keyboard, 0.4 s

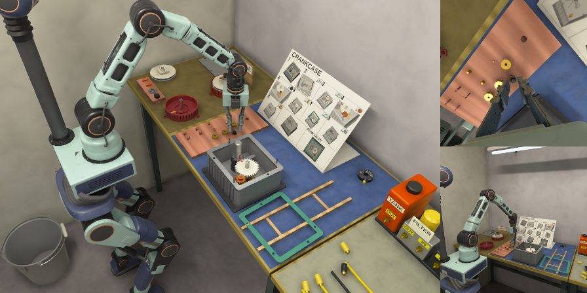R 60 1008 1152, 2 100 0, 100 -2 -2, 24. Base. Camera 1061, 0 70 72, 100 0 0

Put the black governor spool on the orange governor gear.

> f12
